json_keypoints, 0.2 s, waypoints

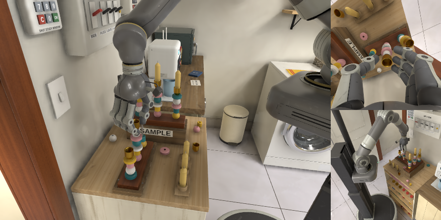R 453 410 192, 0 0 -100, -19 98 0, 36, tips 0 -31 176, 30 28 178, 0 29 178, -30 28 178. Base. Camera -44 728 564, 65 -59 -48, -66 -75 2
{"arm": {"points": [453.3, 410.3, 311.7, 458.5, 382.4, 191.8, 448.1, 437.4, 191.6], "thumb": [0.0, -30.8, 176.2], "index": [30.3, 28.2, 177.8], "middle": [0.0, 28.6, 177.8], "ring": [-30.3, 28.1, 177.6]}, "base": [0.0, 0.0, 0.000]}

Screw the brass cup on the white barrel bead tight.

{"arm": {"points": [454.2, 410.9, 311.5, 471.5, 388.2, 191.6, 437.1, 432.7, 191.4], "thumb": [0.0, -30.9, 176.1], "index": [30.3, 27.5, 177.7], "middle": [0.0, 28.7, 177.7], "ring": [-30.3, 27.4, 177.5]}}
